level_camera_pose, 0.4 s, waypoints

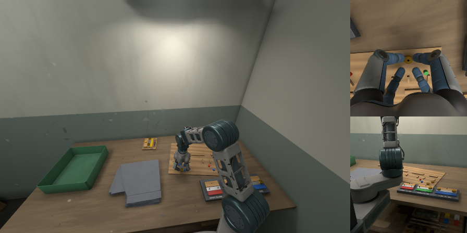R 46 722 510, 0 100 0, -62 0 79, 33, tips 0 -26 157, 27 0 158, 0 26 158, -26 0 157. Base. Camera 772, 0 52 85, 100 0 0
R511680378500600500438500579033t500500500i500500500m500500500r500500500 B500500500

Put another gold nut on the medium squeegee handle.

R512686378500600500437500577033i500500499m500500499
